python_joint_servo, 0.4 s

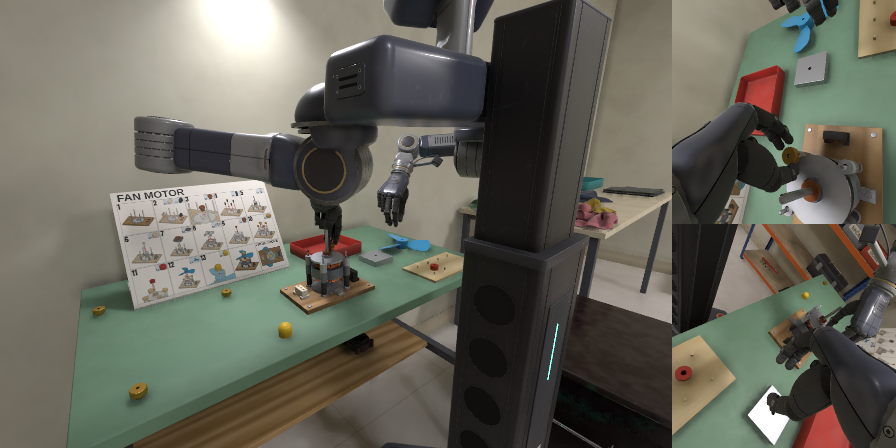R joints 72 96 -91 112 130 -76 -76, 319 -194 152, 0 0 -100, -34 94 0, 40, tips 15 19 124, 24 74 125, 6 74 125, -10 41 66, -21 39 59. L joints 36 97 -95 125 69 -60 43, 353 28 123, -2 12 -99, -61 79 10, 25, tips 15 -27 124, 24 -67 126, 7 -66 125, -10 -41 64, -21 -39 58. Torso joints 527. Base. Camera -312 503 388, 78 -58 -26, -60 -80 -2
right.servo_j([1.265, 1.669, -1.589, 1.958, 2.277, -1.322, -1.325])
right.gripper.move(0.040)
right.move_thumb(0.015, 0.019, 0.124)
right.move_index(0.024, 0.074, 0.125)
right.move_middle(0.006, 0.074, 0.125)
right.move_ring(-0.010, 0.041, 0.066)
right.move_little(-0.021, 0.039, 0.059)
left.servo_j([0.625, 1.686, -1.658, 2.178, 1.212, -1.042, 0.744])
left.gripper.move(0.025)
left.move_thumb(0.015, -0.027, 0.124)
left.move_index(0.024, -0.067, 0.126)
left.move_middle(0.007, -0.066, 0.125)
left.move_ring(-0.010, -0.041, 0.064)
left.move_little(-0.021, -0.039, 0.058)
torso.move(0.527)
base.move(0.000, 0.000, 0.000)

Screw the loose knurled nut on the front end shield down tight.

right.gripper.move(0.039)
right.move_ring(-0.010, 0.041, 0.065)
right.move_little(-0.021, 0.039, 0.060)
left.servo_j([0.334, 1.677, -1.656, 2.162, 1.084, -1.570, 1.725])
left.gripper.move(0.024)
left.move_thumb(0.016, -0.027, 0.124)
left.move_ring(-0.010, -0.040, 0.065)
